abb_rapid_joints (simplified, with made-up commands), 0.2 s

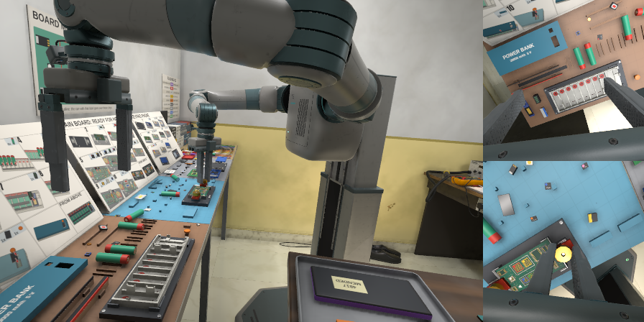R joints 86 35 -99 130 -100 83 150, 443 -120 45, 0 1 -100, -81 -58 -1, 24. L joints 101 50 -93 80 -84 97 2, 675 403 214, -1 0 -100, -47 -88 0, 128. Torso joints 715. Base. Camera 533 894 352, -22 -95 -21, -97 21 7
T_ROB_R: MoveAbsJ [85.7,34.8,-98.6,129.8,-100.3,83.5,150.4], v10, fine, tool0;
T_ROB_R: g_MoveTo 24.5;
T_ROB_L: MoveAbsJ [100.7,49.6,-92.8,80.2,-84.1,96.6,2.5], v10, fine, tool0;
T_ROB_L: g_MoveTo 128.0;
Set_torso [715.2];
Set_base [0.0,0.0,0.0];

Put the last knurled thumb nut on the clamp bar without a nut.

T_ROB_R: MoveAbsJ [85.7,34.9,-98.6,129.7,-100.2,83.5,150.2], v10, fine, tool0;
T_ROB_R: g_MoveTo 39.5;
Set_base [0.2,-0.1,0.0];
